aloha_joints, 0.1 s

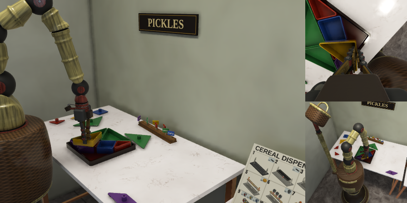R joints 34 1 48 117 4 13 32, 319 -188 109, 2 1 -100, -94 -34 -2, 3. Torso joints 329. Base. Camera -626 -1242 757, 79 53 -31, 56 -83 -1
[0.593, 0.024, 0.833, 2.047, 0.074, 0.227, 0.555, 0.02, 0.329, 0.000, 0.000, 0.000]

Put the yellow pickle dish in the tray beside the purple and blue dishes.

[0.635, 0.029, 0.823, 2.053, 0.038, 0.229, 0.722, 0.00, 0.330, 0.000, 0.000, 0.000]
